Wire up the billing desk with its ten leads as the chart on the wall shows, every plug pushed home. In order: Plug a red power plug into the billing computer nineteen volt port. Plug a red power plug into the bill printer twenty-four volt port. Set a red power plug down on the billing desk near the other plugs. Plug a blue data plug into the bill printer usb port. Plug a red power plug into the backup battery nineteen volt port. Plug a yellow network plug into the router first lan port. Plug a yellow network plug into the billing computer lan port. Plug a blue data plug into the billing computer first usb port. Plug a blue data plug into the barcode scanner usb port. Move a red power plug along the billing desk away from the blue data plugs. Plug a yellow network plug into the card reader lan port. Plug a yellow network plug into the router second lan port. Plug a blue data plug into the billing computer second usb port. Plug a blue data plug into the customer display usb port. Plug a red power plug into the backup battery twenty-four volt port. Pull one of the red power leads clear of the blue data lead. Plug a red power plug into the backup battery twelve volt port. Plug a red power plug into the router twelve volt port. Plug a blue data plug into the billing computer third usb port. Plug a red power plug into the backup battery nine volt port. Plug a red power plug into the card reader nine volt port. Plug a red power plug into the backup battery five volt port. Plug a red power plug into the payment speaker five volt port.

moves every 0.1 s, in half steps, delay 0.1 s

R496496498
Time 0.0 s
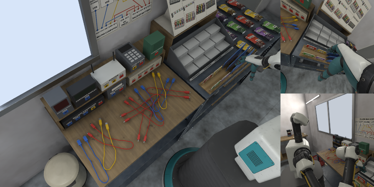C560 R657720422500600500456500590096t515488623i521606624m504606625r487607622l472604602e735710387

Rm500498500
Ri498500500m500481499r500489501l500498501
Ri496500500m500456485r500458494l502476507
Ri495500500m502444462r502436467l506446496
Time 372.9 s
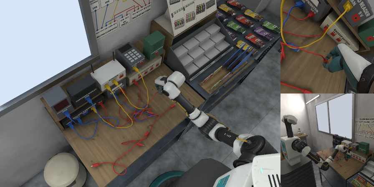C560 R546766418512599496430511570001t515534624i516556625m507545562r490543556l478542551e608746350

R504502520503462508500
R503512512501462508500
R502520504499464508500
R502524498499466508500
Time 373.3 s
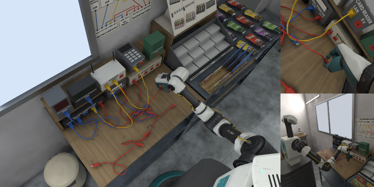C560 R546768422508600500413507549001t515534624i516556625m507545562r490543556l478542551e614743354

R504520498501472508500
R504516498501476508500
R502512496501480508500
R500508496501486506500
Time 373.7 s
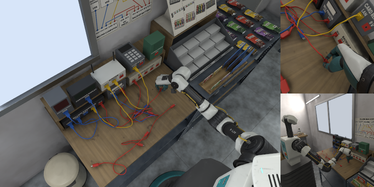C560 R546773422504600501406503533001t515535624i516556626m507545562r490543556l478542551e618742356

R502506498500490504500
R500502498500494504500
hold
Rt504528488
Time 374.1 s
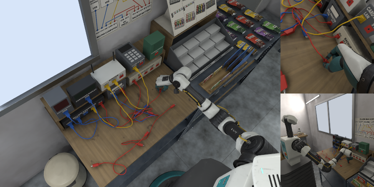C560 R546774422500600502403499525001t515534624i516556625m507545562r490543556l478542551e620741356

hold
hold
Rt502514495i502487495
Rt499500500i500499500
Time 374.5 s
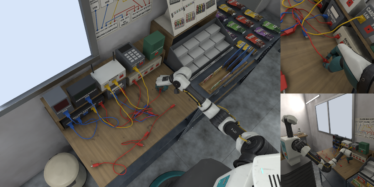C560 R546774422500600502403499525001t516534624i516556625m507545562r490543556l478542551e620741356

Rt500498500i500502500
Rt500496500i500504500
Rt500493499i499510499m500500502r500499502l500499501
Rt500493499i499510499m500497504r500500504l500499504
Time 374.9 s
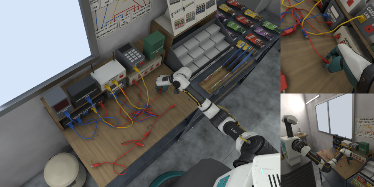C560 R546775422500600502403499525007t516531624i516559626m507545562r490543556l478542551e620741356

Rt499497500i499506500m500500506r500499505l500499503
Rm500498506r500497505l501499505
R502490498m500500506r500497504l501499504
R502482498t500501500m500501504r500498503l501499504
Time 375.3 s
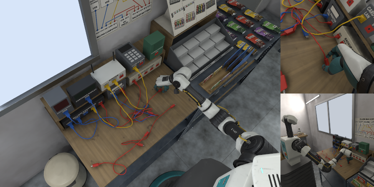C560 R546775422500600502403499525014t515526624i515567625m507543569r490541562l478540556e620741356

R500462498m499501504r500500502
R500442496r500500502
R500428498l500500501
R500428498m500500501r500500502
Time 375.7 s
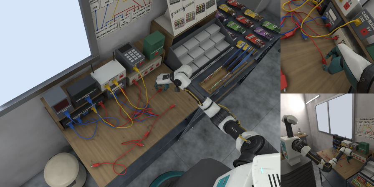C560 R546767422500600502403499525014t515527624i515567625m506544573r490540565l479539559e620739359

R500442498
R502458498
R500474496
R500486496
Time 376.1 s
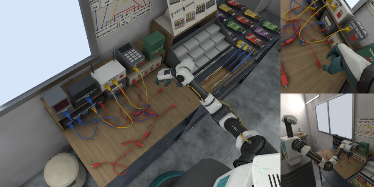C560 R546756422500600502403499525014t515527624i515567625m506543574r490540566l479539560e620736361

hold
hold
hold
hold
R500498498506506497500
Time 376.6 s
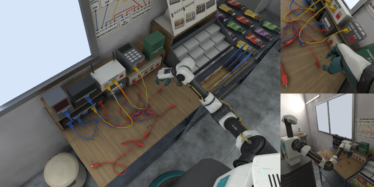C560 R546756422500600502403499525014t515527624i515567625m506543574r490540566l479539560e620736362

R498500498512510495500
R496502496516516494500
R495500494519520492500
R495502494523524492500
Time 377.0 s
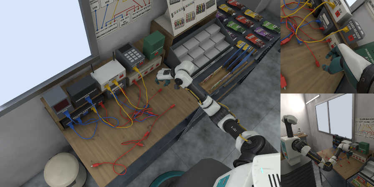C560 R546757422504599511406500535014t515527624i515567625m506543574r490540566l479539560e618740358

R496502496527526489500
R494504497527526487500
R494502497525526486500
R494502497524526484500
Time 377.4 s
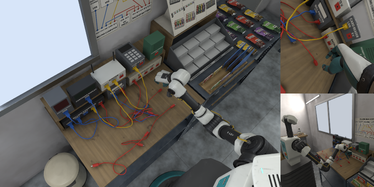C560 R545758422515595527414500551014t515527624i515567625m506543574r490540566l479539560e609747348

R494504497524528482500
R494508497522528482500
R496508496522526480500
R496508496522526480500
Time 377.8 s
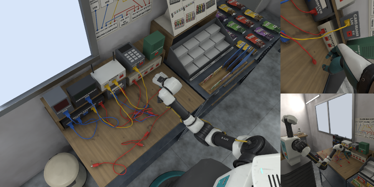C560 R545759423533587536425500567014t515527624i515567625m506543574r490540566l479539560e596751339

R494508497520526480500
R496510498518524480500
R496510498516520480500
R496510498513518485500
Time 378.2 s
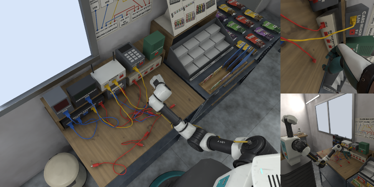C560 R545761423549578540437500577014t515527624i515567625m506543574r490540566l479539560e589751334

R498512496509514487500
R500514496507510491500
R500514498
R500512498502502498500
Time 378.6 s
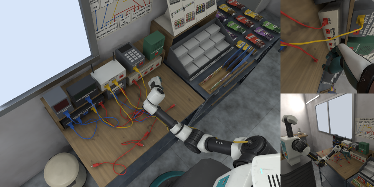C560 R544764423558571539444500583014t515527624i515567625m506543574r490540566l479539560e585750331

R502508498
hold
hold
R500496498
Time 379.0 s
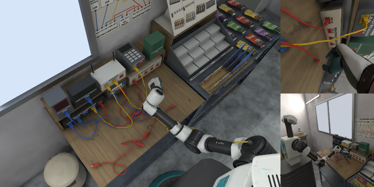C560 R544766423559571539444501583014t515527624i515567625m506543574r490540566l479539560e585750331

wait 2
R502498496497496506500
R504500496491490513500
R508500495488486519500
R508500497484484522500
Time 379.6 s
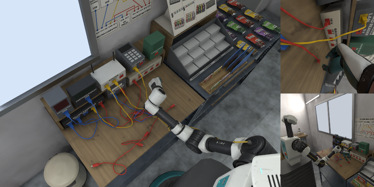C560 R545767423551577539439500580014t515527624i515567625m506543574r490540566l479539560e588751332

R508500497482482522500
R506502497480480522500
R506502497478480524500
R506502497478482522500
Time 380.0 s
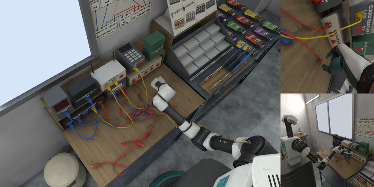C560 R545768422535587534430500572014t515527624i515567625m506543574r490540566l479539560e595752335

R506502497480482520500
R504506498483486516500
R502512498491492509500
R500514498496496504500
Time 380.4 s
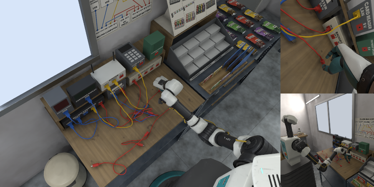C560 R546771422521595525423500564014t515527624i515567625m506543574r490540566l479539560e605752341

R500516496
R502512498
hold
hold
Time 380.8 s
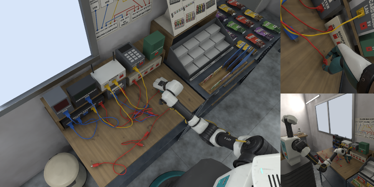C560 R545774422519595524422500563014t515527624i515567625m506543574r490540566l479539560e607752341

hold
Rt500504500i500495500
hold
Rt500504500i500495500
Rt500504500i501494500
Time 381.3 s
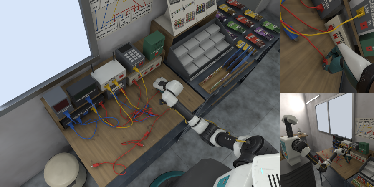C560 R545774422519595524422500563008t515530624i515563626m506543574r490540566l479539560e607752341

Ri501495500
Rt500504500i501494500
Rt500504500i500494500
Rt500505499i500494498r500501499
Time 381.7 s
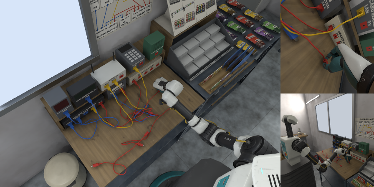C560 R545774422520595524422500563003t515533625i516558626m506544574r490540566l479539560e607752341

Rt502515494i503485493m500500497r500500497l500500498
Rt503525490i505476488l501500497
Rt503526489i505476488m500500497r500500497
Ri504475488m500500497r500500497l501501497
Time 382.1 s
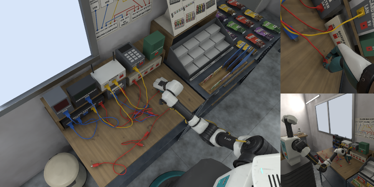C560 R545774422519595524422500563001t515534624i516556625m506544571r490540563l479539557e607752341

Rm500500497r500500497
Rm500500497r500500497l500500498
Rm500500497r500500497l500500498
hold
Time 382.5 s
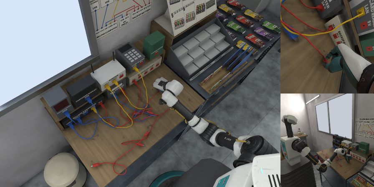C560 R545774422520595524422500563000t515535624i517556625m506544568r490540560l479540555e607752341

R500494498500498498500m500500497r500501497l500501498
R500490496502492496500
R500484496503486494500t504525490m500500497l500501498
R500478496505478491500
R500472496505474489500m500501498r500501499l500501499
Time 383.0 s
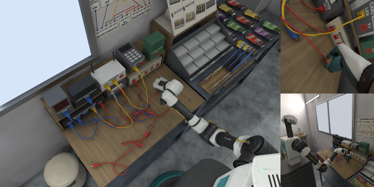C560 R545773422521594527418502557000t515535624i517556625m506544564r490541557l478541552e607751342

R500470496507468489500
R499470494509466487500
R501468494509464487500r499502499
R502466496509464487500
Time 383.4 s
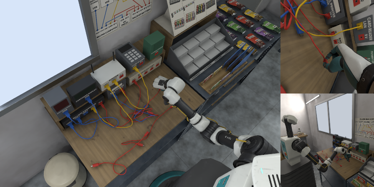C560 R545767422522590537408507538001t515535624i517556625m506545563r490542556l478542551e608750344

R500466496509464487500
R498472496509464489500
R498478496507464489500
R494486497505464491500
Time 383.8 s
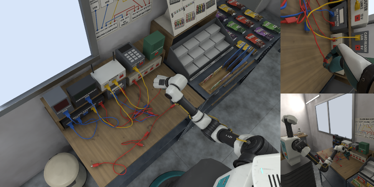C560 R545761422518586548402513514001t515535624i517556625m506545563r490543556l478542551e610748347

R485494495503462494500
R480504498502462496500
R476510500500462498500
R470512503498462502500
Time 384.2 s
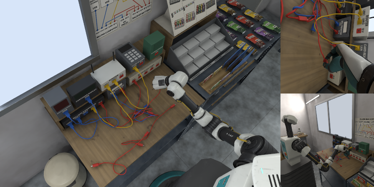C560 R542762422509584554402518488001t515535624i517556625m506545563r490543556l478542551e610746350

R466514505496462504500
R463518510497462508500
R461518516499462512500
R462518524502466518500
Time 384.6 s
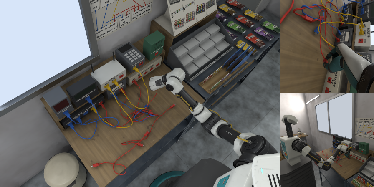C560 R534766424491585552409514462001t515535624i517556625m506545563r490543556l478542551e607743354

R463514534504468520500
R468510537506472522500
R473506535510478521500
R480504526512482519500t505525489
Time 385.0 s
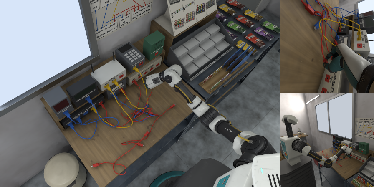C560 R525769431469581550418504443001t515535624i517556625m506545563r490543556l478542551e603737359

R484502520514486517500
R487500513511490513500
R491498509507494509500
R494496505505496506500
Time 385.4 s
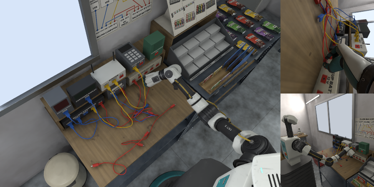C560 R522770436456573553423500436001t516535624i517557625m506545563r490543556l478542551e602734360

R498498502
R498498498502500502500
hold
R500496496
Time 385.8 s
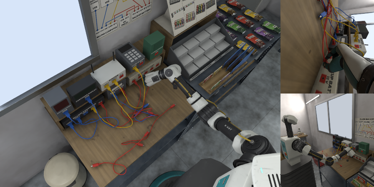C560 R521770437454571554424499435001t516535624i517557625m506545563r490543556l478542551e602734361

hold
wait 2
R498496504500496500500t505531485i506469483
R495496511500494500500t505532484i506467481
R493494511t505533484
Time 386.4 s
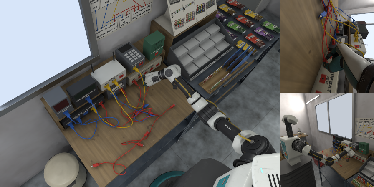C560 R520770437453571553425499434000t516535624i516557625m506545563r490543556l478542551e600732362

R492496505
R494496503
R494494503
R494494505
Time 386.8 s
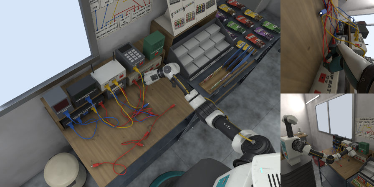C560 R519770439453571552425499434000t516535624i516556625m506545563r490543556l478542551e597729363

R493494509
R493494511
R495494511
R495494511
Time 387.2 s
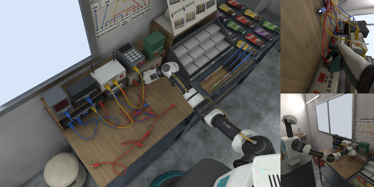C560 R518770440453571552425499433000t517535624i517557625m506545563r490543556l478542551e594726364

R495494513
R497494510
R499494508
hold
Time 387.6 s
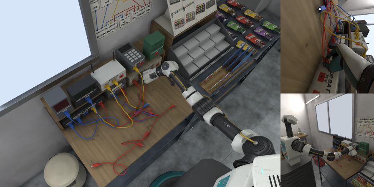C560 R517770441453571552426499433000t517536623i517557625m506545563r490543556l478542551e592724365

R499494506
R498494502
R500496498t503532484
R502496496
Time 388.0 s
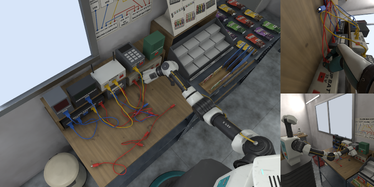C560 R517770441453571552426499433000t517536623i517557625m506545563r490543556l478542551e593725365

R505496493
hold
hold
hold
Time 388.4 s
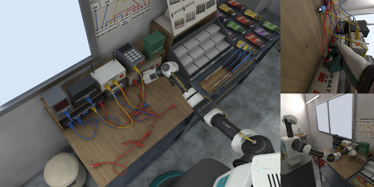C560 R517770441453571552425499434000t516536623i516557625m506545563r490543556l478542551e595727364

hold
Rt503525490i505474487
Rt501509498i501491497
Rt500499500i500501500
Rt500497500i500503500
Rt500495499i500504499
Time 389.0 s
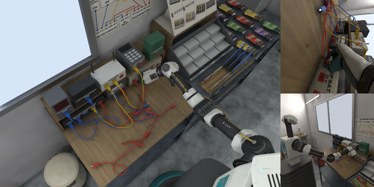C560 R518770441453571552425499434004t515534624i516560626m506545563r490543556l478542551e595727364

Rt500492500i499508499m500498503r500498504l501498502
Rt500494500i499508499m500497505r500499504l500499503
Rt500497501i499505501m500499508r500498507l501498506
R501492494i500501501
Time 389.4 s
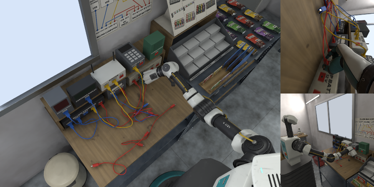C560 R518770441453571552425499434013t515527624i515568625m506542568r490541560l478540554e595727364

R509476487m500500504r500500504l500500502
R518458476m500500502r500500502l500500502
R532444461m500500502r500500502
R541440448m500500502l501499503
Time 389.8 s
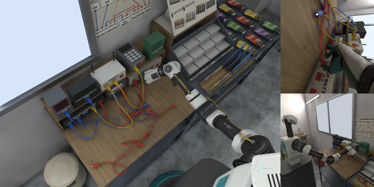C560 R520765438453571553425500434013t515527624i515567626m506543572r490541564l478540558e599730363

R554440434m500501502r500500502l500500501
R561444426500500500500l500500501
R561454426m500501501
R555462428
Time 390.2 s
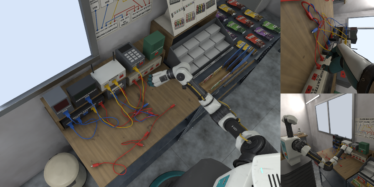C560 R532754425453571553425500434013t515527624i515567626m506543574r490541566l478539559e620737361

R548470437
R543476446
R532482459
R523486468
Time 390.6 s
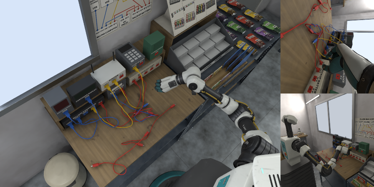C560 R541749413453571553425500434014t515527624i515567626m506544574r490541566l478539560e642732361

R512490481
hold
hold
hold
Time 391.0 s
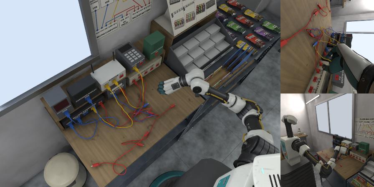C560 R544748410453571553425500434014t515527624i515567626m506544574r490541566l478539560e650726362

hold
B500500501
B501503509
B502508525
B504514543
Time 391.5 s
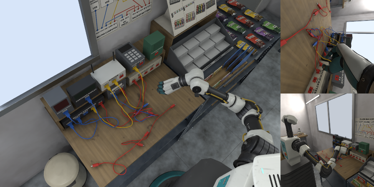C560 R541748409452571552426499432014t515527624i515567626m506544574r490541566l478539560e645726363

B505518556
B506520561
B505519558
B504515548
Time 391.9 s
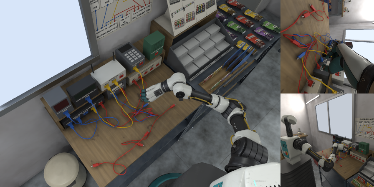C560 R510748392444571543438500421014t515527624i515567626m506544574r490541566l478539560e621726364

B503510532
B501504514
hold
hold
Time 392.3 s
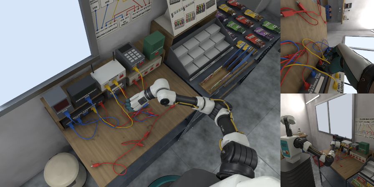C560 R497748383441571539445500417014t515527624i515567626m506544574r490541566l478539560e613725364

hold
hold
hold
R500496496
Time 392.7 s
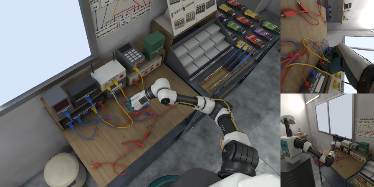C560 R498748383441571539445499417014t515527624i515567626m506544574r490541566l478539560e613726364

hold
hold
hold
R504496498t500501500i500498500
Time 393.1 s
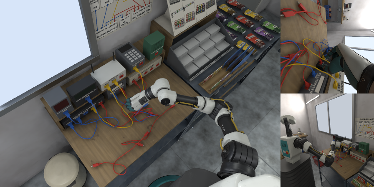C560 R498748383441571539445499417014t515527624i515567626m506544574r490541566l478539560e613726364

R520496500500496498500t500504499i500495499
R540496502497490494500t501515496i502485496m500500498r500500498l501500498
R555496505493482489500t500505499i500495499m499500500r500499500l501500500
R561496506490476485500t501513496i502488496m500500498r500500498l501500498
